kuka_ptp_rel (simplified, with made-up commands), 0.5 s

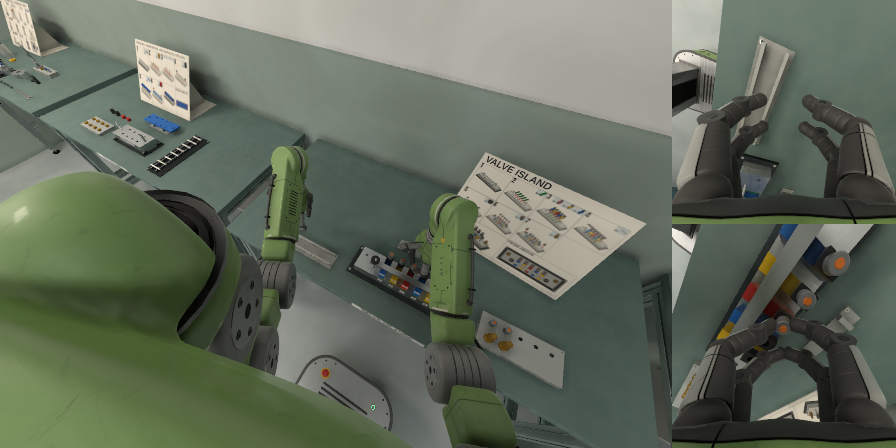R joints -24 9 32 72 118 151 101, 501 -11 104, -1 0 -100, 77 64 0, 10, tips 18 -14 146, 18 13 145, -18 5 143, -18 -5 143. L joints 28 -10 59 61 125 141 -62, 455 394 101, 0 0 -100, 93 36 0, 38, tips 18 27 147, 18 -27 147, -18 -27 147, -18 27 147. Torso joints 797. Base. Camera 95 39 783, 49 29 -82, 52 -86 0

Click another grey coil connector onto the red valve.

R: PTP_REL {A1 0.01, A2 -0.07, A3 0.22, A4 -0.04, A5 -0.21, A6 0.24, A7 -0.22}
R: GRIP(13.5)
R: SET_thumb({thumb_x 0.1, thumb_y -29.7, thumb_z 15.2})
R: SET_index({index_x 0.0, index_y 39.8, index_z 24.9})
R: SET_middle({middle_x 0.0, middle_y 30.4, middle_z 19.5})
R: SET_ring({ring_x 0.0, ring_y -30.4, ring_z 19.5})
L: PTP_REL {A1 0.00, A2 -0.03, A3 -0.04, A4 0.05, A5 0.04, A6 -0.05, A7 0.04}
